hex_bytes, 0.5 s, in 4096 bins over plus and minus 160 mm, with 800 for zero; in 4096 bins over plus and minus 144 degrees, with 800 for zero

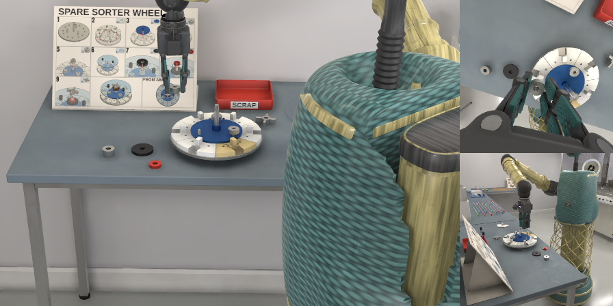R -128 781 1826, 1 100 -1, 100 -1 8, 26. Base. Camera 958, 1 47 88, 100 -2 0

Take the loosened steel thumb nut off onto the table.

9C949EA2A7FF804B34FFF800800800
